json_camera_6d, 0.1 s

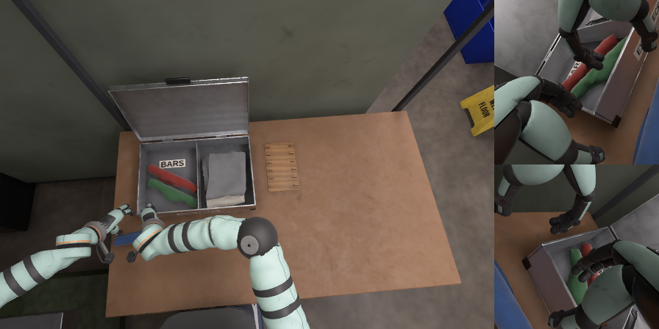R -296 183 913, 0 34 94, -45 -84 31, 50, tips 12 8 104, 17 71 105, 3 70 105. L -392 187 911, 0 34 94, -36 88 -32, 49, tips 12 -9 104, 18 -71 105, 3 -71 105. Base. Camera 1891, 0 -35 -94
{"right": {"position": [-0.296, 0.183, 0.913], "rotation": [-0.893, 0.423, -0.154, -0.451, -0.839, 0.305], "gripper": 0.050, "thumb": [0.012, 0.008, 0.104], "index": [0.017, 0.071, 0.105], "middle": [0.003, 0.070, 0.105]}, "left": {"position": [-0.392, 0.187, 0.911], "rotation": [0.933, 0.341, -0.120, -0.361, 0.877, -0.318], "gripper": 0.049, "thumb": [0.012, -0.009, 0.104], "index": [0.018, -0.071, 0.105], "middle": [0.003, -0.071, 0.105]}, "base": [0.000, 0.000, 0.000]}

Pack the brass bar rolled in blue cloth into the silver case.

{"right": {"position": [-0.303, 0.206, 0.916], "rotation": [-0.863, 0.471, -0.180, -0.504, -0.813, 0.292], "gripper": 0.050, "thumb": [0.012, 0.008, 0.104], "index": [0.017, 0.071, 0.105], "middle": [0.003, 0.071, 0.105]}, "left": {"position": [-0.398, 0.215, 0.912], "rotation": [0.953, 0.285, -0.104, -0.303, 0.893, -0.333], "gripper": 0.050, "thumb": [0.012, -0.008, 0.104], "index": [0.018, -0.071, 0.105], "middle": [0.003, -0.071, 0.105]}, "base": [0.000, 0.000, 0.000]}
